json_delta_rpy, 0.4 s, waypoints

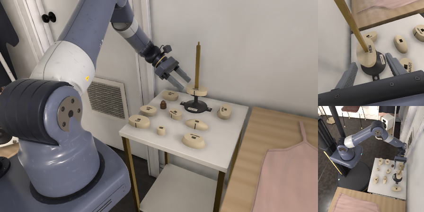R 614 59 109, 17 -78 -60, -98 -22 0, 69. Base. Camera -46 -388 507, 63 56 -54, 64 -76 -5

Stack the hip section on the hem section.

{"arm": {"position": {"x": -140.6, "y": 65.3, "z": -25.9}, "rotation": {"roll": 1.1, "pitch": 0.6, "yaw": 7.0}, "grip": 0.62}, "base": {"forward": 0.0, "left": -0.1, "turn_left": 0.0}}
